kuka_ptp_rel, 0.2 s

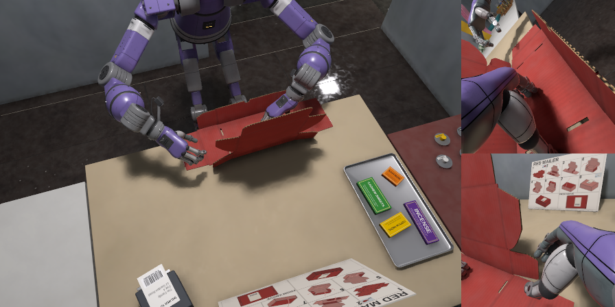R joints 79 45 -28 86 90 -64 17, 611 -178 904, -12 68 -73, 97 23 6, 44, tips 15 17 124, 21 76 125, 4 77 125, -12 78 121. L joints 79 41 -41 99 79 -74 -47, 543 126 815, 19 1 -98, -13 99 -2, 96, tips 15 11 122, 21 -106 124, 4 -106 126, -13 -107 122. Torso joints 319. Base. Camera 1242 -225 1889, -50 12 -86, 27 96 -2

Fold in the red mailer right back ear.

R: PTP_REL {A1 -0.60, A2 -5.93, A3 1.30, A4 -9.36, A5 -0.61, A6 6.92, A7 -5.04}
R: GRIP(44.6)
L: PTP_REL {A1 -0.01, A2 0.02, A3 0.01, A4 0.05, A5 -0.01, A6 0.00, A7 0.03}
L: GRIP(87.7)
